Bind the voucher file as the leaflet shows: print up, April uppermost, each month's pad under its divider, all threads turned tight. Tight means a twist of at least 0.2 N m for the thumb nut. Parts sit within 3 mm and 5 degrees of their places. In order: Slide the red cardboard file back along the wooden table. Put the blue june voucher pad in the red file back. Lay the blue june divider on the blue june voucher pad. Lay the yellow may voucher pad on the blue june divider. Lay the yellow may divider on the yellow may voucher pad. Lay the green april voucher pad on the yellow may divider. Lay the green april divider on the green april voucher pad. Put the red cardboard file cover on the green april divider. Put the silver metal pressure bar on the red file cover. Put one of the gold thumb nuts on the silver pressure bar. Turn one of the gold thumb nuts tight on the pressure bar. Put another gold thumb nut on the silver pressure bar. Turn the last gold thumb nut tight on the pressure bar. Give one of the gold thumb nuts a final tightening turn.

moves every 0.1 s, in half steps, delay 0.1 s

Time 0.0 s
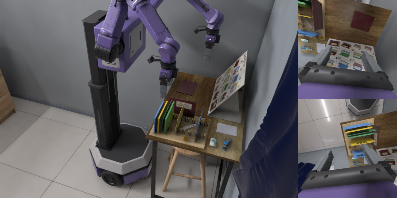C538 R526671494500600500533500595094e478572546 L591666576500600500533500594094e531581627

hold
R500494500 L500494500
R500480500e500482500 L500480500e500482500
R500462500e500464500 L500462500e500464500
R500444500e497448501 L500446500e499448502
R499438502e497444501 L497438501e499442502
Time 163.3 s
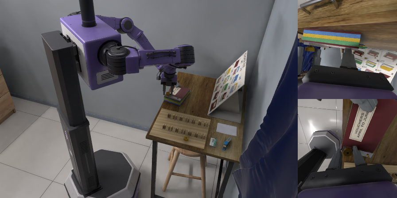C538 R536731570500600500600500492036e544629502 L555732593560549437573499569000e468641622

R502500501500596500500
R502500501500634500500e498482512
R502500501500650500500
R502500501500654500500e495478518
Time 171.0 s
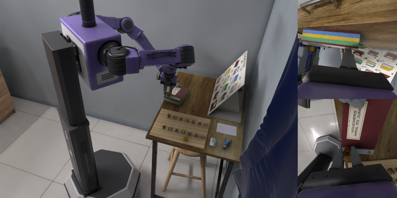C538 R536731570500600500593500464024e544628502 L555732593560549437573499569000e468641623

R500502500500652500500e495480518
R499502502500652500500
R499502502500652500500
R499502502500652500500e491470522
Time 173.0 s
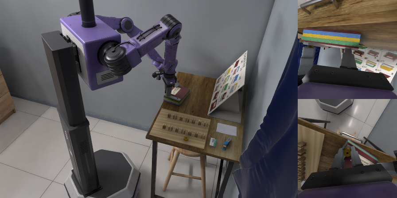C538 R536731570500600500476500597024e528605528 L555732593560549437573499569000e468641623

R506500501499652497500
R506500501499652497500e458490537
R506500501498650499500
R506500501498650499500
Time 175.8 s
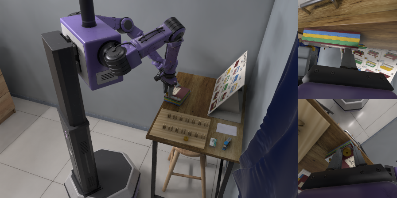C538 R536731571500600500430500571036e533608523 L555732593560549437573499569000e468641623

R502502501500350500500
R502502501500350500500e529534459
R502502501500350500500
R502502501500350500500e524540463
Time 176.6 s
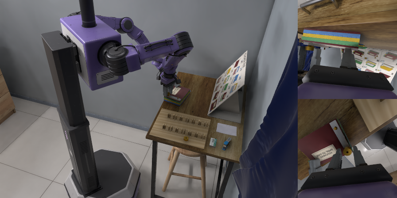C538 R536731571500600500429500430036e541618510 L555732593560549437573499569000e468641623

R502502501500350500500
R502502501500350500500e510528473
R502502501499350502500
R502502501499350502500
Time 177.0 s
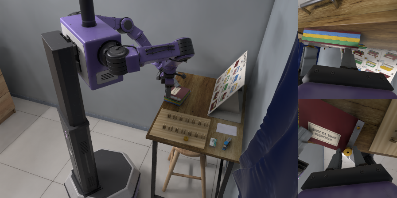C538 R536732570500600500515500401036e543623506 L555732593560549437573499569000e468641623

R502500501501350503500e506528480
R502500501502350501500
R502502501502350501500e505524478
R502502501502350501500
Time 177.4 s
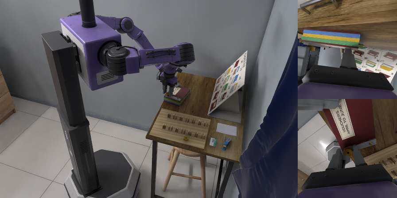C538 R536731570500600500583500445036e544627503 L555732593560549437573499569000e468641623

R502502501500376500500e502522488
R502502501500420500500
hold
hold
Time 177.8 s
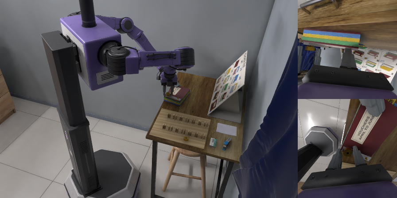C538 R536732570500600500600500508036e544631501 L555732593560549437573499569000e468641623

hold
hold
R502500501500546500464
R502500501500592500500e499488506
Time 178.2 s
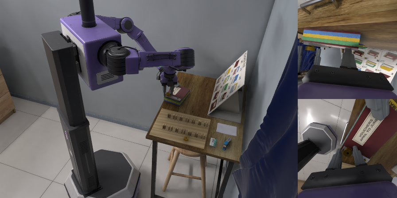C538 R536732570500600500598500518036e544631501 L555732593560549437573499569000e468641623

R501500503500630500500
R501500503500644500500
R501500503500648500500e497478514
R501500503500650500500
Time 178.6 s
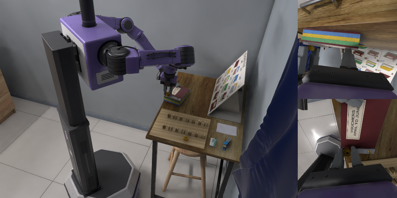C538 R537732570500600500592500461024e544628502 L555732593560549437573499569000e468641623

R499500502500650500500
R499500502500650500500e493474521
R499500502500650500500
R499500502500650500500e492474519
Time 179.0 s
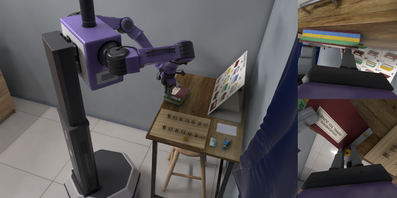C538 R537732570500600500533500406024e543624505 L555732593560549437573499569000e468641623

R501500503500650500500
R501500503500650500500
R501500503500650500500e486472531
R501500503500650500500
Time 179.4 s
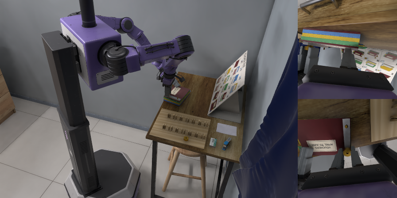C538 R536732570500600500452501412024e542620509 L555732593560549437573499569000e468641623

R503500504500652500500
R503500504500652500500e480470533
R503500504500650500500
R503500504500650500500
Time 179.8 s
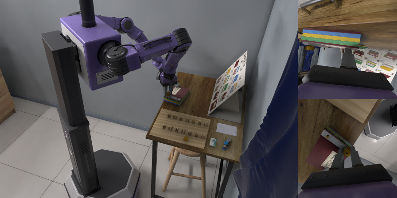C538 R536732570500600500403500477024e539615514 L555732593560549437573499569000e468641623

R504500502500650500500
R505500503500652500500e467468541
R505500503500652500500
R505500503498650499500e462474541
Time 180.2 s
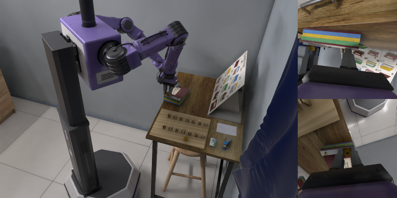C538 R536732570500600500418500557024e534610520 L555732593560549437573499569000e468641623

R505500503499650497500
R506500501499650497500
R506500501499650497500e459480539
R506500501498650499500
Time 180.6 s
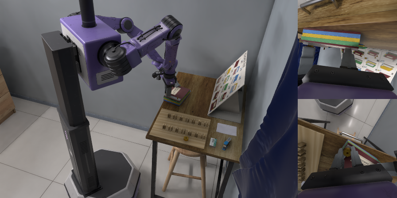C538 R536732570500600500477500597024e528606527 L555732593560549437573499569000e468641623

R506500501498650499500
R506500501498650499500
R506500501499650497500
R506500501499650497500e460494533
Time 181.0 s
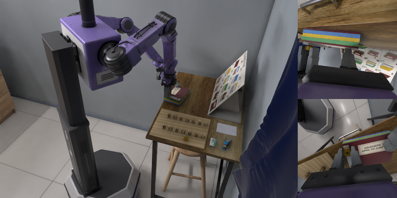C538 R536732571499600500556500583024e522603533 L555732593560549437573499569000e468641623

R506500501499652497500
R504500500499644497500
R504500500501604498500
R504500500500558500500
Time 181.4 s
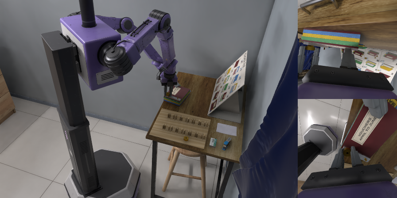C538 R536732571499600500599501513024e516603538 L555732593560549437573499569000e468641623

R504500500500524500500
hold
hold
hold
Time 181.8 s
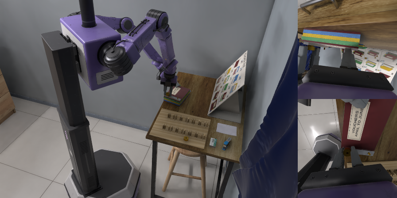C538 R536732571499600500598501478024e514603539 L555732593560549437573499569000e468641623

R504500500498500499518
hold
hold
hold
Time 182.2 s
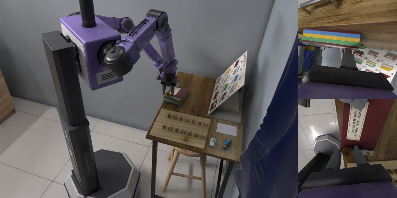C538 R536732571500600500597500478042e514602540 L555732593560549437573499569000e468641623

R500490500
R501472498502498501500
R503454490504490505500
R505446473509474514500
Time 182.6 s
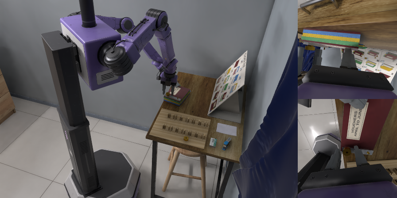C538 R536730570500600500598500478042e513601539 L555732593560549437573499569000e468641623

R506454454514456521500
R510472435521438529500
R509490423525428534500
R511498415528422537500e618536336
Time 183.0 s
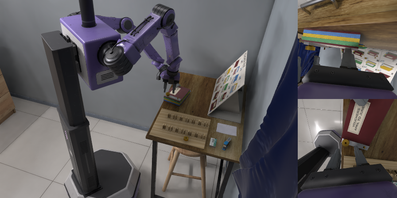C538 R537723564491599505600509498042e523594527 L555732593560548437573499569000e468641623

R511502411530420534500e600548338
R513502407531420528500e576550343
R518504403534418518500
R518504401536418512500
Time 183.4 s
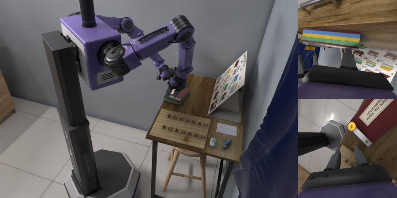C538 R538722552471595511590523537042e539600502 L555732593560549437573499569000e468641623

R519504399539418507500
R521504400539418503500
R522504399538418497500e501534383
R525506398535416489500e492526392
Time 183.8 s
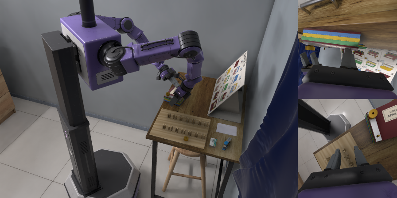C538 R541722536459590514562516577042e544606480 L555732593560549437573499569000e468641623

R525506398532418483500e484518399
R527506399532418478500
R527508399527418474500
R528508400525416470500
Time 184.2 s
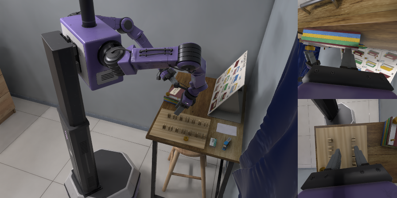C538 R546723517459590513515493599042e542610462 L555732593560549437573499569000e468641623

R529508402518418466500e462504414
R530508405509418462500e460500422
R531508408505420457500e454500424
R532506413503424456500e448502423
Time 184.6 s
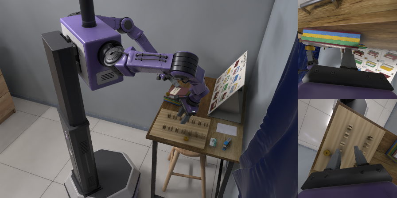C538 R550724501471596507468483593042e536611448 L555732593560549437573499569000e468641623

R530508423501430460500e449504430
R526512434500440466500
R519520451498454474500
R513530471499472484500e487518482
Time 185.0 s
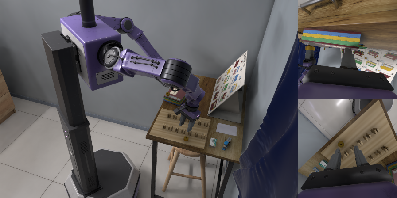C538 R554725489490599502435492575042e528612436 L555732593560549437573499569000e468641623

R507530486498486490500e495524488
R506522494
R504512497
hold
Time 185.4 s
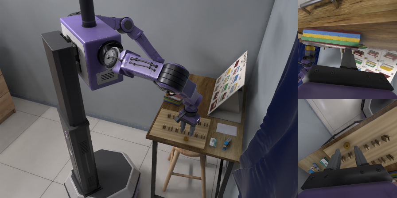C538 R556730483500600501423499563042e526615433 L555732593560549437573499569000e468641623

hold
hold
hold
hold
R501514503
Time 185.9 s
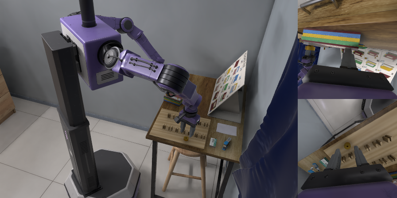C538 R556730483500600500423500563042e526615433 L555732593560549437573499569000e468641623

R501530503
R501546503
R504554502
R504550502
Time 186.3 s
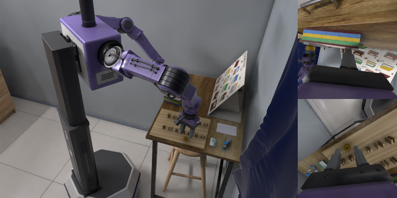C538 R556734483500600500423500563042e527618434 L555732593560549437573499569000e468641623

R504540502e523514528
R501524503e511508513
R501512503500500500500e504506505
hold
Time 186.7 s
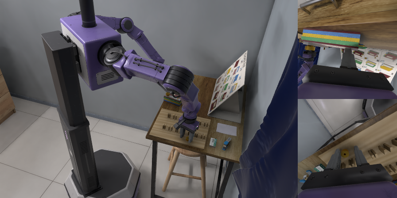C538 R556741483500600500423500563042e531620439 L555732593560549437573499569000e468641623

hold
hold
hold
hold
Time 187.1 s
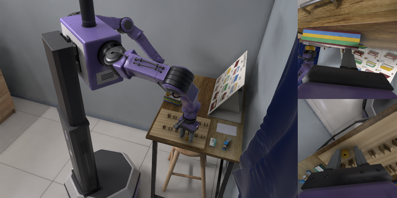C538 R556741484500600500423500563042e532620439 L555732593560549437573499569000e468641623

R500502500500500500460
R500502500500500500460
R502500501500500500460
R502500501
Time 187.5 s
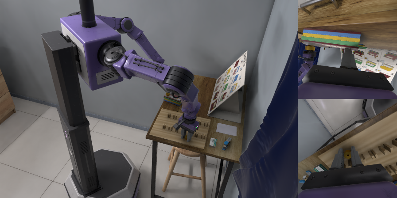C538 R556741484500600500423500563024e531620439 L555732593560549437573499569000e468641623

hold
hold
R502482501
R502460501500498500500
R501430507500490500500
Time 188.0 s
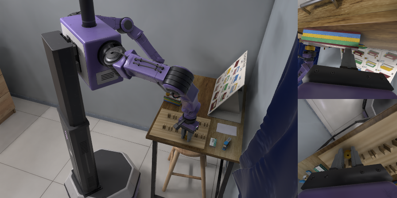C538 R556741483500600500423500563024e531620438 L555732593560549437573499569000e468641623

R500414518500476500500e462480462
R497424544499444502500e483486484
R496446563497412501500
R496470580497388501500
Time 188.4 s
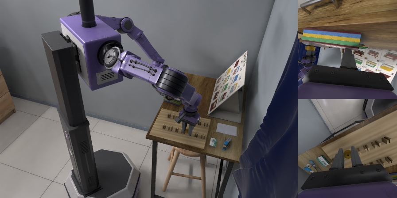C538 R556730485501600501418500557024e525618432 L555732593560549437573499569000e468641623

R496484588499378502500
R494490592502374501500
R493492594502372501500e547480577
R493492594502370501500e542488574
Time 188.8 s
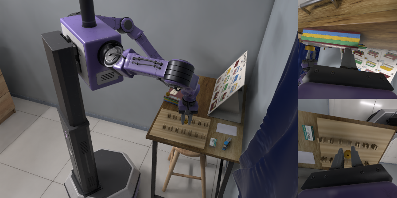C538 R556725499500600499400500492024e533613442 L555732593560549437573499569000e468641623

R496490593502372501500e537494572
R496490593502372501500e533498570
R497492591502372501500e529500570
R494492592502372501500e526502570
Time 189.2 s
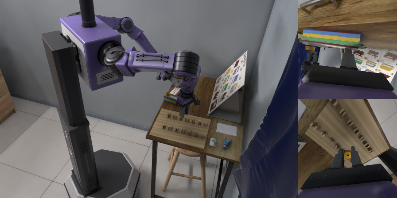C538 R555723512500600499424500435024e539612454 L555732593560549437573499569000e468641623

R495492590502372501500e523506569
R496490593502372501500e520510565
R497490591502372501500e517512566
R496492593502372501500e515518565
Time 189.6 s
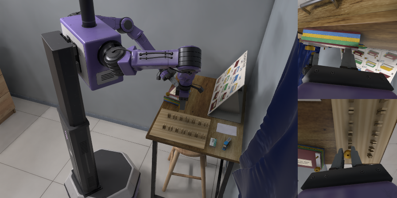C538 R554722526500600500485500401024e543612466 L555732593560549437573499569000e468641623

R495492590502370501500e512516563
R495492590502370501500e510522562
R495492590503372499500e507522563
R496492588503378499500e506526557
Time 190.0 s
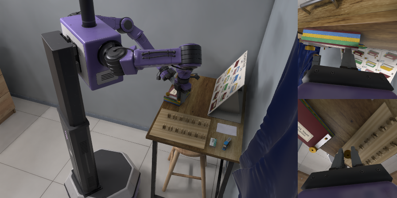C538 R553721541500600499554500416024e546615476 L555732593560549437573499569000e468641623

R497492582502384501500
R497492571502398501500
R498496560502414501500
R498502542500434500500
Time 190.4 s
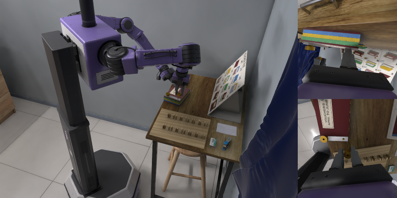C538 R552719554500600500595500468024e546619486 L555732593560549437573499569000e468641623

R499508527500452500500
R500508513500470500500
hold
hold
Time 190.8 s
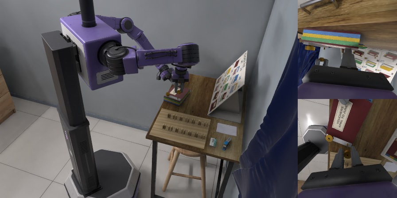C538 R551719561500600500600500506024e546621490 L555732593560549437573499569000e468641623

hold
hold
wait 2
R502512505
R502526508
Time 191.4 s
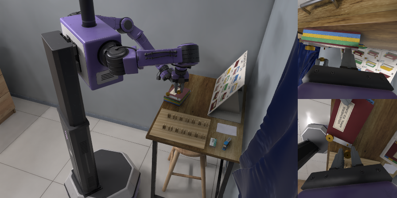C538 R551720561500600500600500509024e546621490 L555732593560549437573499569000e468641623

R501538512
R500544513501500498500e500530518
R501540512
R501532507
